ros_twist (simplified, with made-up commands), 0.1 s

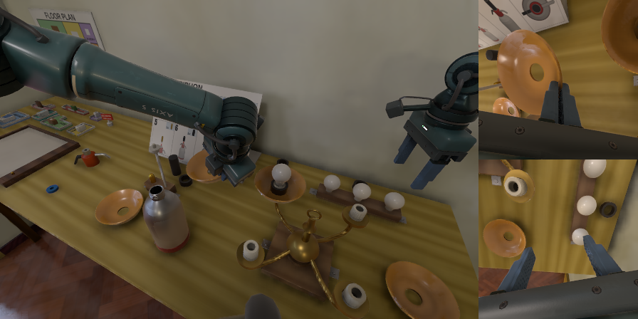R 491 -331 215, 1 0 -100, 100 -2 1, 70. L 482 77 179, 40 19 -90, -62 -66 -42, 3. Base. Camera 115 8 528, 77 7 -63, 9 -100 0

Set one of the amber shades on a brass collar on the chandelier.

right_twist: {linear: {x: 0.000, y: 0.000, z: 0.000}, angular: {x: 0.00, y: 0.00, z: 0.00}}
right_gripper: {position: 0.070}
left_twist: {linear: {x: -0.095, y: -0.096, z: 0.110}, angular: {x: -0.84, y: 0.09, z: 1.32}}
left_gripper: {position: 0.003}
cmd_vel: {linear: {x: 0.000, y: 0.000}, angular: {z: 0.00}}
